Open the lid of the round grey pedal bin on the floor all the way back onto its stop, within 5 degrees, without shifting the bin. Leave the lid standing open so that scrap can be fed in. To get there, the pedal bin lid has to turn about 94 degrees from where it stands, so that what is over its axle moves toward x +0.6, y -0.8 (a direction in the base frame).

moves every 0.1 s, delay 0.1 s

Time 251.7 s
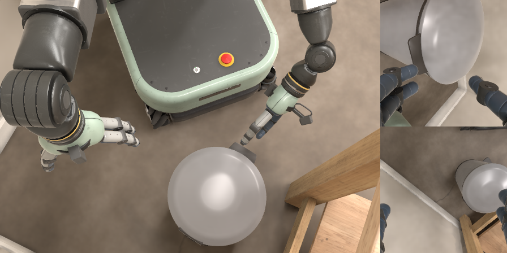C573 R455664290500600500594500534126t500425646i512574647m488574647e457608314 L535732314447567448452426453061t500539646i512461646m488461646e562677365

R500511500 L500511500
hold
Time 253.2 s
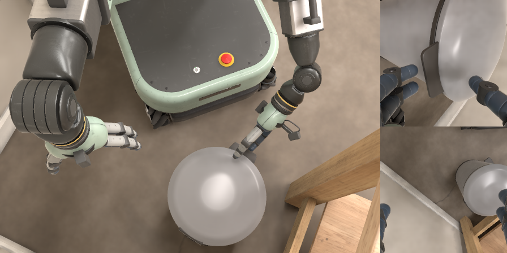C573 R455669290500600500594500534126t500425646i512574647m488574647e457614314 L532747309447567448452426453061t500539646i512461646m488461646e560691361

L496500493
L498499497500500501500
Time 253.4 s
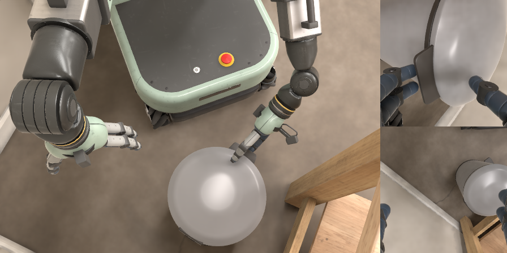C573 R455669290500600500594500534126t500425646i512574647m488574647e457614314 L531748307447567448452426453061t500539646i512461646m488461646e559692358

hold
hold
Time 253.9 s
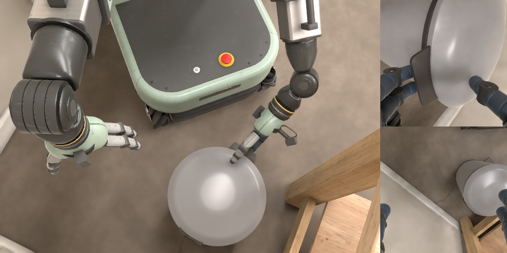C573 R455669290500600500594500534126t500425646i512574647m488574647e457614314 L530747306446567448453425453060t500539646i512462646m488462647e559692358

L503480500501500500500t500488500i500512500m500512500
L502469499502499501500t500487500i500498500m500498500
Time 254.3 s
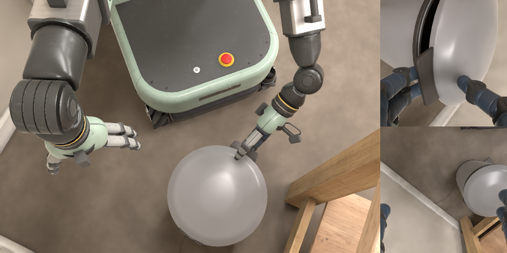C573 R455669290500600500594500534126t500425646i512574647m488574647e457614314 L531740306446567449453426452035t500522646i512470647m488470647e559687358

L495447490504496501500t500500499i500506499m500506499
L492447487505495500500t500501498i500511499m500510499
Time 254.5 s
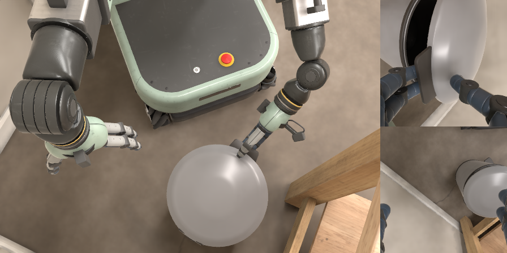C573 R455669290500600500594500534126t500425646i512574647m488574647e457614314 L530731305447568450455427449031t500515646i512467647m488467647e559679357

L489449482505495499500t500499497i500512498m500512498
L486451479505495497500
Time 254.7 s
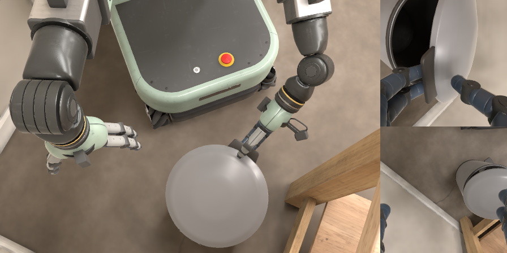C573 R455669290500600500594500534126t500425646i512574647m488574647e457614314 L529721302449570450457429445027t500517644i512473646m488473647e557671356

L483454475505494496500t500496499i500507499m500507499
L481456471505494495500m500505499
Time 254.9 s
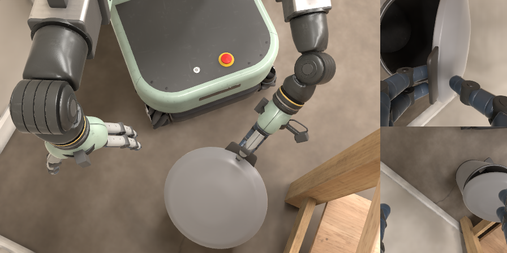C573 R455669290500600500594500534126t500425646i512574647m488574647e457614314 L526713298452573451457431441021t500515643i512477646m488477646e554663353

L478459467505495494500t500497499i500505499m500505499
L475462464505495492500t500497499i500505499m500505499
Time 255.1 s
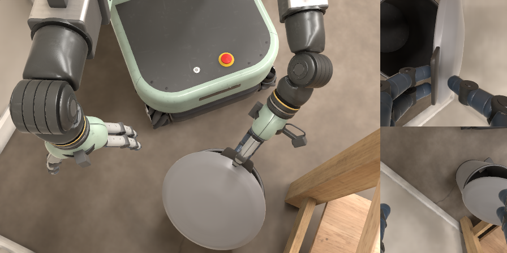C573 R455669290500600500594500534126t500425646i512574647m488574647e457614314 L523705293456576452457435437017t500513643i512480646m488479645e549655348

L472465461505495491500t500497500
L470468458505496490500
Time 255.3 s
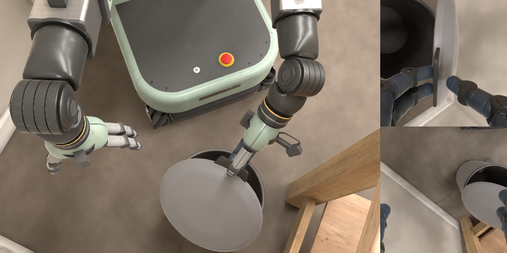C573 R455669290500600500594500534126t500425646i512574647m488574647e457614314 L519699287462580453455440434013t500511642i512482645m488482645e544648342

L469472455506496489500t500498500i500503500m500503500
L468476454506497488500t500498500i500503500m500503500
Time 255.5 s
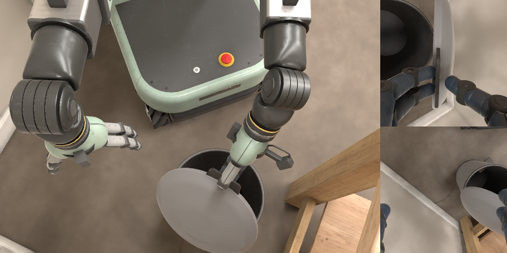C573 R455669290500600500594500534126t500425646i512574647m488574647e457614314 L513693279468584455453445431010t500510643i512483645m488483645e537642333

L468481455506498487500t500498500i500503500m500503500
L469486457506499487500t500498500i500503500m500503500
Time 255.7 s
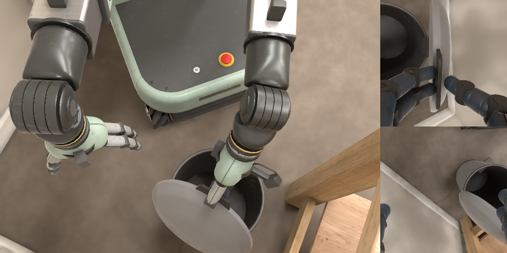C573 R455669290500600500594500534126t500425646i512574647m488574647e457614314 L508689270475588459450452428007t500509642i512484645m488484645e528636323

L472491461506499488500t500498500i500503500m500503500
L476494466506500490500t500498500i500503500m500503500
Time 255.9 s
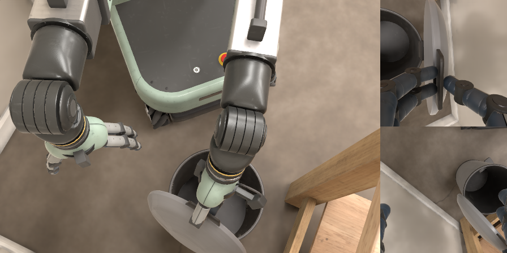C573 R455669290500600500594500534126t500425646i512574647m488574647e457614314 L502687263483591462447459426005t500508643i512486645m488486645e520633313

L480496472505500492500t500497499i500503499m500503499
L484498478504500493500t500496499i500504499m500503499
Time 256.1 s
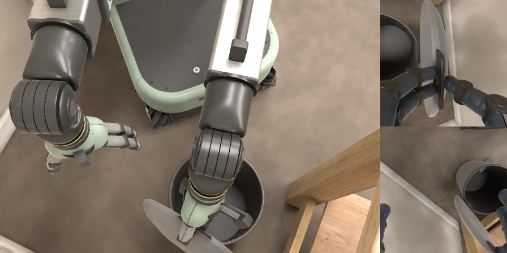C573 R455669290500600500594500534126t500425646i512574647m488574647e457614314 L498686257489593466445466424004t500508643i512486646m488486645e512630304

L489498485502500495500m500503499
L493499491501501497500
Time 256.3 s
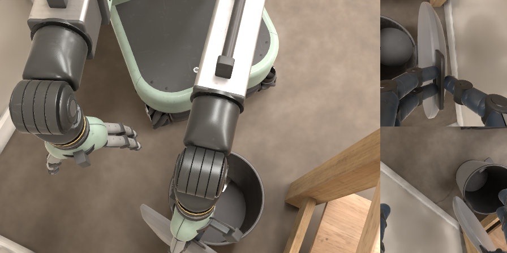C573 R455669290500600500594500534126t500425646i512574647m488574647e457614314 L495686253493595468443470423004t500507643i512487645m488487645e507629298

L497499496m500504499
Lt500496498
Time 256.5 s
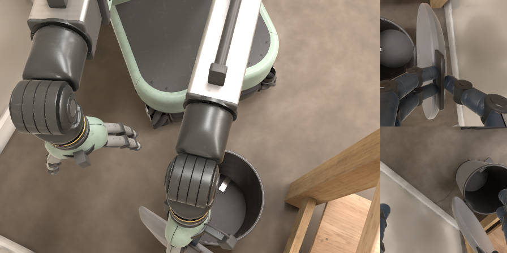C573 R455669290500600500594500534126t500425646i512574647m488574647e457614314 L494686251494595469443471423004t500507643i512487646m488487645e505629295

L500498500500500500500i500504499
Lt500495498
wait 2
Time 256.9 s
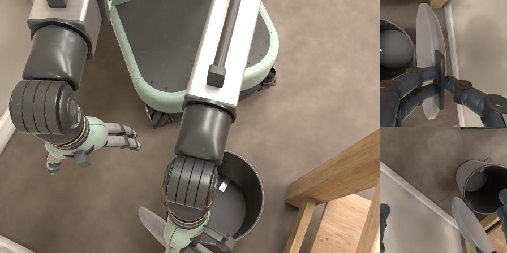C573 R455669290500600500594500534126t500425646i512574647m488574647e457614314 L494686251495595469442472423003t500507644i512487646m488487645e504629294

hold
Lm500504499
L501497501
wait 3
L500496500t500496498i500503499m500503499
L500492500t500499500i500501500m500501500
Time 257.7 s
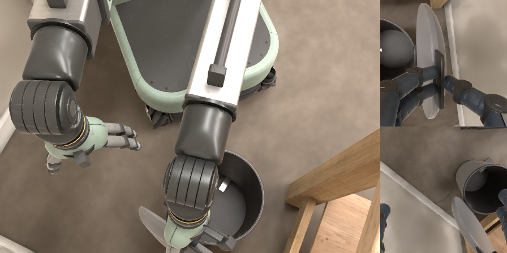C573 R455669290500600500594500534126t500425646i512574647m488574647e457614314 L494686251495595469442472423003t500507644i512487646m488487646e504629294

L500486500t500501500i500499500m500499500
L501480501t500503500i500497500m500497500
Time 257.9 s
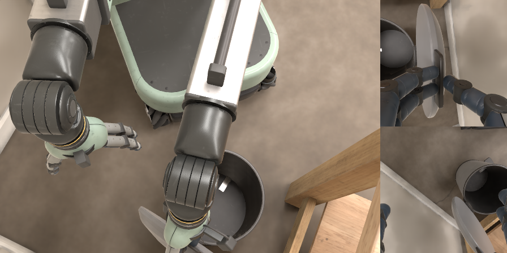C573 R455669290500600500594500534126t500425646i512574647m488574647e457614314 L494685251495595469442472423004t500508644i512486646m488487646e504628294

L502474503t500507500i500494500m500494500
L504469504t500521501i500482500m500482500
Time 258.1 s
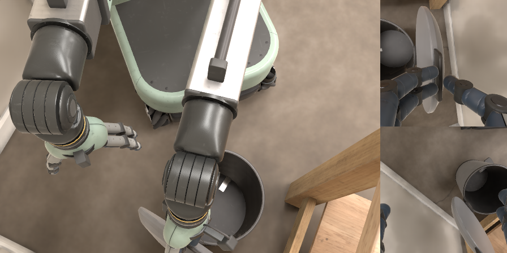C573 R455669290500600500594500534126t500425646i512574647m488574647e457614314 L494681251495595469442471423007t500509644i512485646m488485646e504625294

L506463507t500529502i500474501m500473501
L508461511t500525501i500480501m500480501
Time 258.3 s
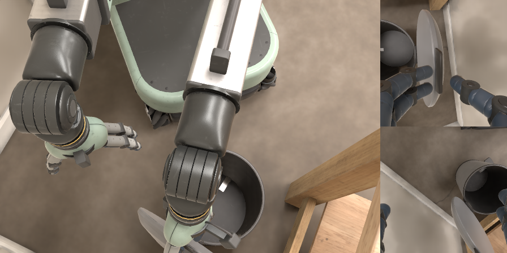C573 R455669290500600500594500534126t500425646i512574647m488574647e457614314 L495675252495595469442471423029t500521645i512475646m488475646e505621295

L510460514t500515500
L511462516m500496500
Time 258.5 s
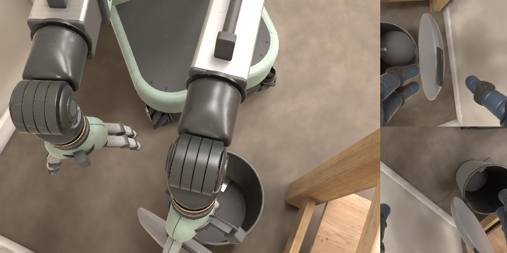C573 R455669290500600500594500534126t500425646i512574647m488574647e457614314 L496668254495595469442471423059t500538646i512462647m488461647e506615297

L509470514
L506480510
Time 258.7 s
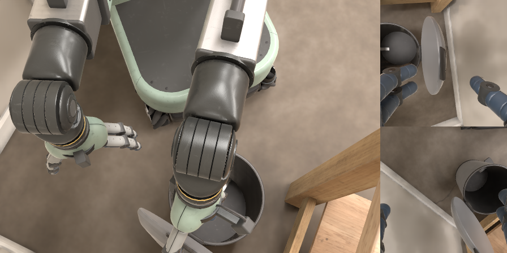C573 R455669290500600500594500534126t500425646i512574647m488574647e457614314 L498661257494595469442471423064t500541645i512460647m488460647e508609299

L503490505
L502495502
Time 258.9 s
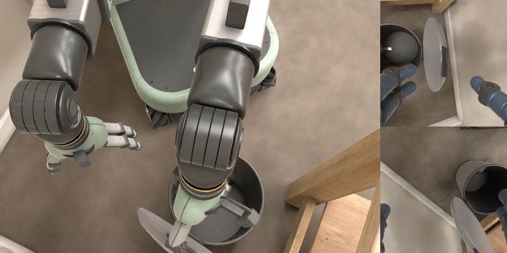C573 R455669290500600500594500534126t500425646i512574647m488574647e457614314 L499658259494595469442471423065t500541645i512460647m488459647e509606301

hold
hold
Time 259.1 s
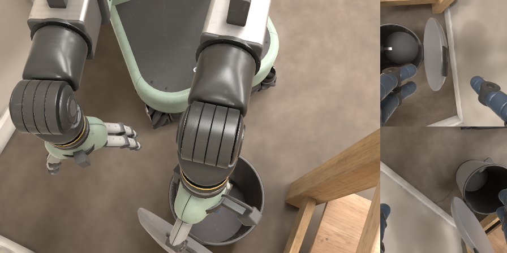C573 R455669290500600500594500534126t500425646i512574647m488574647e457614314 L500657259495595469442471423065t500542645i512460647m488459647e509605302

hold
hold
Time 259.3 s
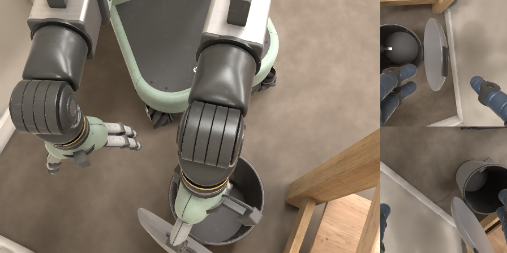C573 R455669290500600500594500534126t500425646i512574647m488574647e457614314 L500657259495595469442471423065t500542645i512460647m488459647e509605302

hold
hold
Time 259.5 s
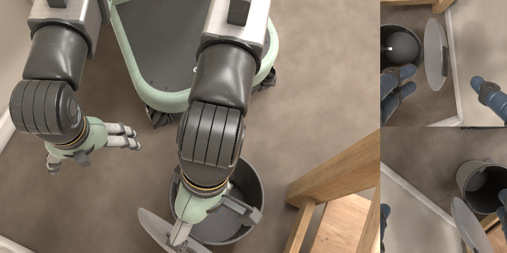C573 R455669290500600500594500534126t500425646i512574647m488574647e457614314 L500657259495595469442472423065t500542645i512460647m488459647e509605302

hold
hold
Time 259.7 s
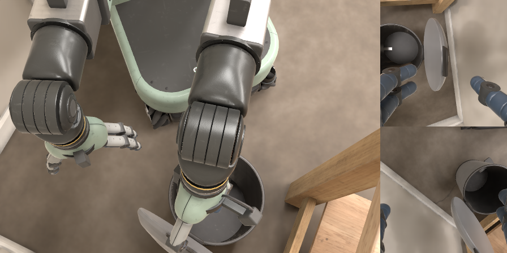C573 R455669290500600500594500534126t500425646i512574647m488574647e457614314 L500657259495595469442472423065t500542645i512460647m488459647e509605302

done
